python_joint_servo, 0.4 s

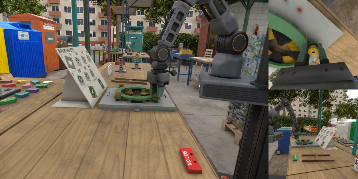R joints -33 34 123 0 22 151, 371 205 68, 1 0 -100, -89 46 -1, 29. Torso joints 589. Base. Camera 222 1007 302, 30 -92 -26, -95 -32 3
arm.servo_j([-0.583, 0.596, 2.145, -0.005, 0.390, 2.637])
arm.gripper.move(0.029)
torso.move(0.589)
base.move(0.000, 0.000, 0.000)

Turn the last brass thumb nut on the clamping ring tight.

arm.servo_j([-0.584, 0.597, 2.143, -0.011, 0.393, 2.831])
arm.gripper.move(0.039)
